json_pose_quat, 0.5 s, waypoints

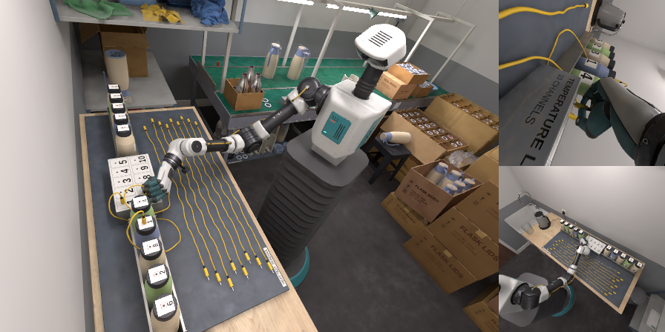R 711 -311 118, 89 -24 -38, 27 96 3, 0, tips 16 37 106, 18 57 108, 7 45 62, -11 43 56, -22 42 51. Base. Camera 957 233 870, -62 -39 -68, -68 70 21
{"arm": {"position": [0.711, -0.311, 0.118], "rotation": [0.552, 0.121, 0.822, -0.066], "gripper": 0.000, "thumb": [0.016, 0.037, 0.106], "index": [0.018, 0.057, 0.108], "middle": [0.007, 0.045, 0.062], "ring": [-0.011, 0.043, 0.056], "little": [-0.022, 0.042, 0.051]}, "base": [0.000, 0.000, 0.000]}

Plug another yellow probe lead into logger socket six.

{"arm": {"position": [0.710, -0.313, 0.107], "rotation": [0.537, 0.129, 0.832, -0.055], "thumb": [0.022, 0.059, 0.091], "index": [0.024, 0.035, 0.091], "ring": [-0.011, 0.043, 0.055], "little": [-0.021, 0.041, 0.052]}}
